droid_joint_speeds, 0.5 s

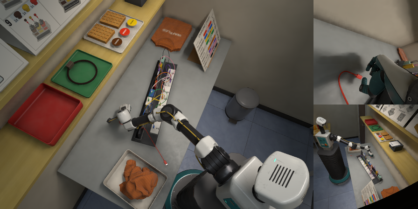R joints -29 69 60 46 -61 95, 110 -797 32, -15 9 -98, -33 -94 -4, 12, tips 18 28 106, 18 66 107, 6 44 74, -10 40 66, -22 39 60. Torso joints 420. Base. Camera 327 -219 1352, -30 -34 -89, -78 62 2

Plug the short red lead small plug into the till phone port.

[0.35, -0.25, -0.22, -0.30, -0.03, -0.17, 0.88, 0.000, 0.000, 0.000, 0.000, 0.000, 0.000, 0.000, 0.000, 0.000, 0.000, 0.000, 0.000, 0.000, 0.000, 0.000, 0.000, 0.000, 0.000, 0.000]
